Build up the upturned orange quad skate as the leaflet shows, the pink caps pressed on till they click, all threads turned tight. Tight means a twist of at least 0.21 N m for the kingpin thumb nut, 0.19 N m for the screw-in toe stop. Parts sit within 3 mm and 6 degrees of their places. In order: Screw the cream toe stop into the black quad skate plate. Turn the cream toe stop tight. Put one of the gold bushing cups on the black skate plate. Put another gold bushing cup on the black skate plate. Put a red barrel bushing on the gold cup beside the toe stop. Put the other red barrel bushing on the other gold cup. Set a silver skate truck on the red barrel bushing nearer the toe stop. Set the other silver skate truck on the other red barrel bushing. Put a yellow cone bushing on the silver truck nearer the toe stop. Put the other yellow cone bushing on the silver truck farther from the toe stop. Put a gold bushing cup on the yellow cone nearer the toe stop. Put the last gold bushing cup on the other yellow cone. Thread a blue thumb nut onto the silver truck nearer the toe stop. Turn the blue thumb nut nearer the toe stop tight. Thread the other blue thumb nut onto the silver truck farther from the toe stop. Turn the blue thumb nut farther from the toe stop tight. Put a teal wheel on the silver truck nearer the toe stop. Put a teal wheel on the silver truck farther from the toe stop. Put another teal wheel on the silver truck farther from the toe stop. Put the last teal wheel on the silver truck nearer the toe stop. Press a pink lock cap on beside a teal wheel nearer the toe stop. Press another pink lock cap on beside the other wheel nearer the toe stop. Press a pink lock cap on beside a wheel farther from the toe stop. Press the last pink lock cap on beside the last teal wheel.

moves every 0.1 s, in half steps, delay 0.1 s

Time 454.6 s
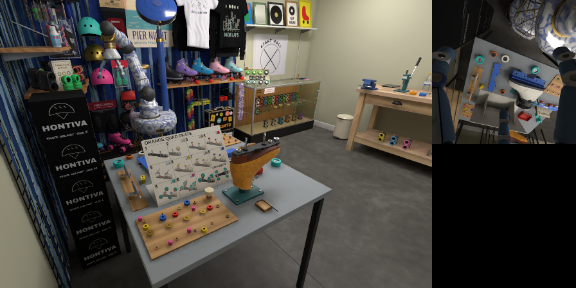C523 R351543602500600500591500541142t500418647i571541647m429541647e347505679

hold
R500494500
R500480500e500482500
R500464500e500464500
R500456500e500456500
R500456500e500458500
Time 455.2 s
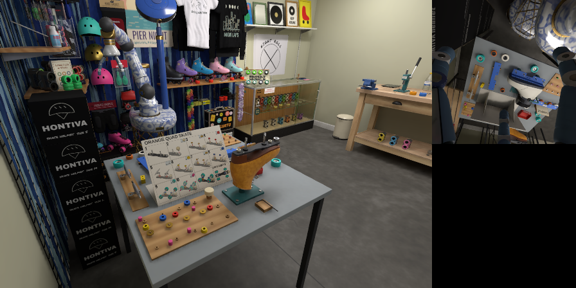C523 R351537602500600500591500541142t500418647i571541647m429541647e347501679

R500464500e498460502
R500480500e498474502
hold
hold
hold
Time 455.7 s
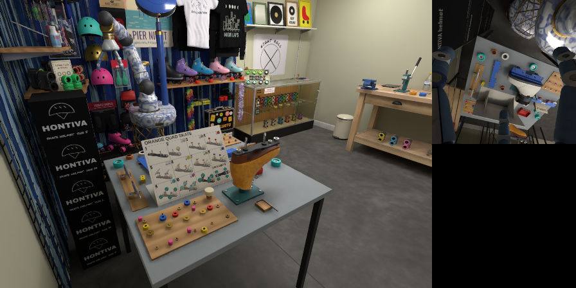C523 R351531602500600500591500541142t500418647i571541647m429541647e347493679

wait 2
B499502499
B498505498
B497508496
B496510495
R500500500 B495513494
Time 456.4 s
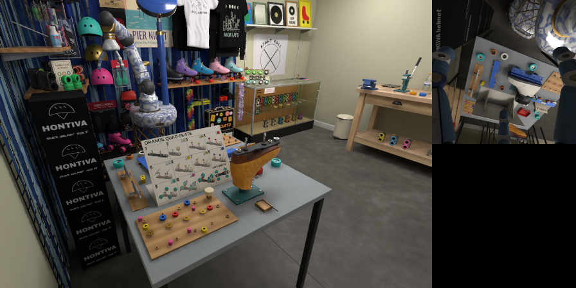C523 R352531603500600500591500540142t500418647i571541647m429541647e348493680

B494516493
B493519491
B492522490
B492525488
B491527487
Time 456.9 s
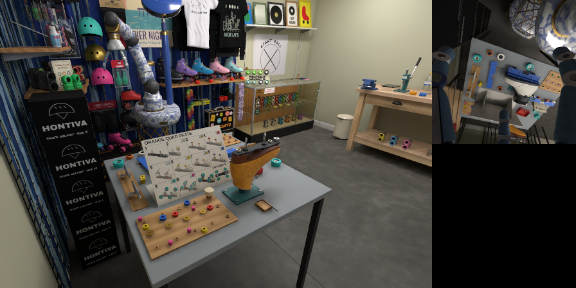C523 R356531611500600500593500538142t500418647i571541647m429541647e355493688

B489529486
B488531486
B488534485
B488536483
B487538482
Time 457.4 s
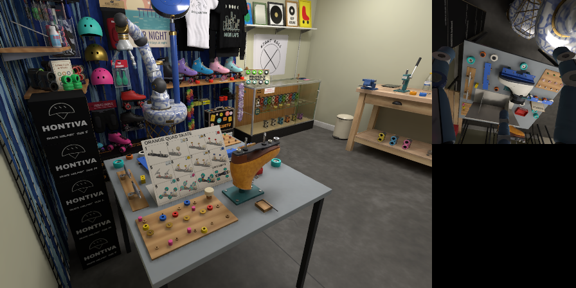C523 R365531623500600500594500533142t500418647i571541647m429541647e368493701

B486539482
B485541481
B485542480
B485544480
B485544480
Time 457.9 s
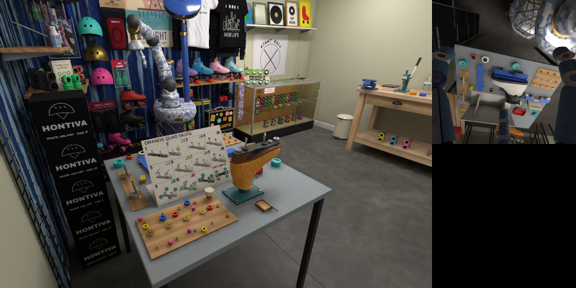C523 R377531639500600500597500526142t500418647i571541647m429541647e386493716

B484546479
B484546478
B483546478
B483546479
B484547479
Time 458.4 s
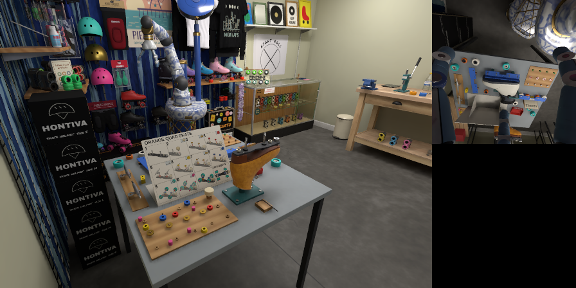C523 R393531657500600500598500518142t500418647i571541647m429541647e408493732

B484547478
B484547478
B484546478
B484546479
B484544480
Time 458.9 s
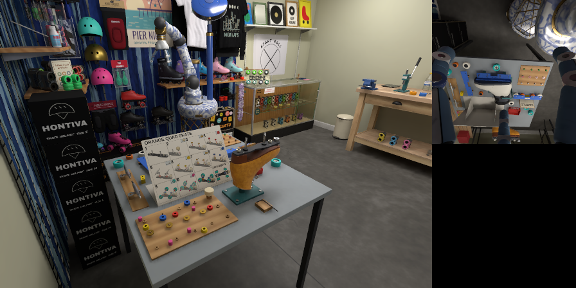C523 R411531673500600500600500510142t500418647i571541647m429541647e432493747

B484544480
B485542480
B486541481
B486539482
B486538482
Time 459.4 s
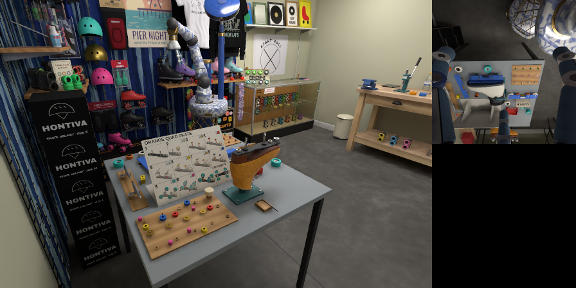C523 R428531687500600500600500502142t500418647i571541647m429541647e454493759

B487536483
B488534484
B489531485
B490529486
B490527488
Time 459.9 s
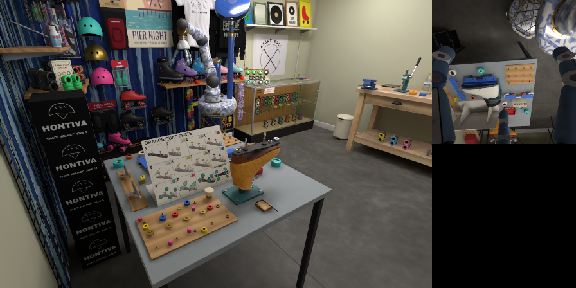C523 R443531697500600500600500496142t500418647i571541647m429541647e474493768

B491525489
B492522490
B493519491
B494517492
B495514493
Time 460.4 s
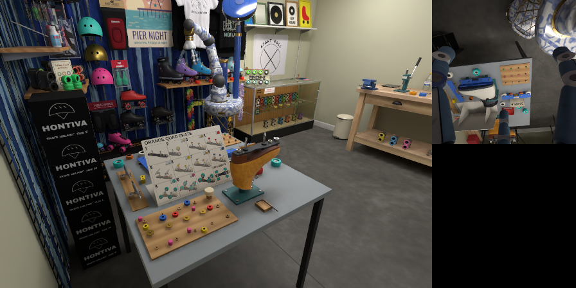C523 R453531703500600500600500492142t500418647i571541647m429541647e487493773

B496511495
B497508497
B498505498
hold
B500501499
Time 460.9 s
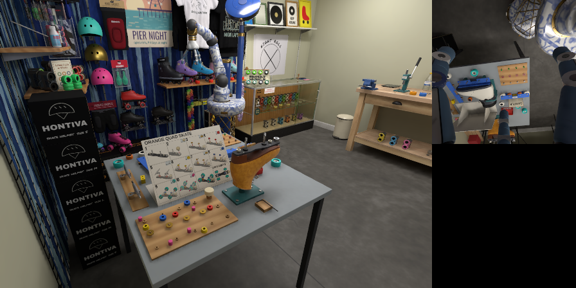C523 R458531706500600500600500490142t500418647i571541647m429541647e493493775

B500503498
B500505497
B500507496
B500509495
B501511494
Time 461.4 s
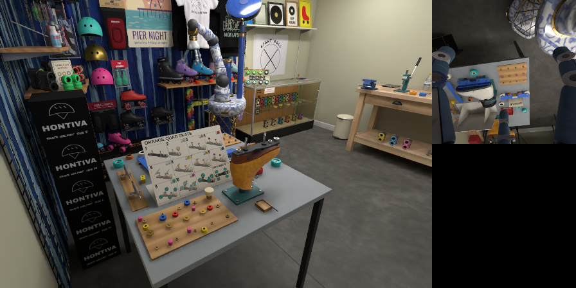C523 R459531706500600500599500489142t500418647i571541647m429541647e495493775

B501513493
B500515491
B500518490
B501520489
B501521488
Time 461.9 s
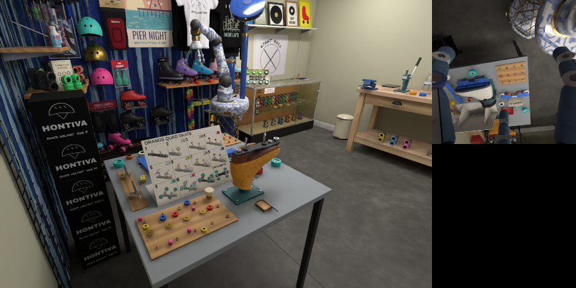C523 R465531707500600500599500486142t500418647i571541647m429541647e503493774

B500523486
B500525485
B501527484
B501529484
B501531483
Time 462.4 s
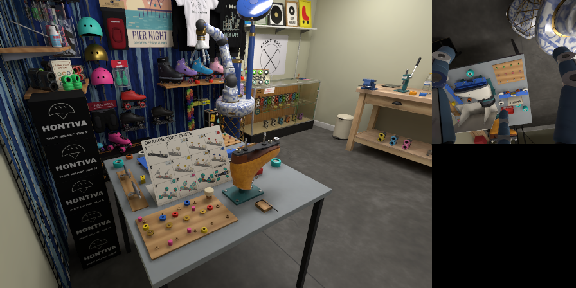C523 R475531708500600500598500481142t500418647i571541647m429541647e516493773

B501533481
B501534480
B501536479
B502538479
B502539478
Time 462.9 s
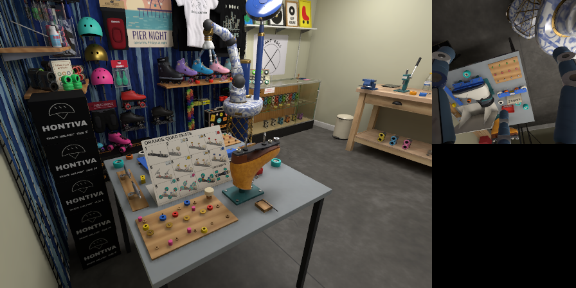C523 R488531708500600500597500474142t500418647i571541647m429541647e534493770

B502541476
B501542475
B501543475
B502545475
B502547474
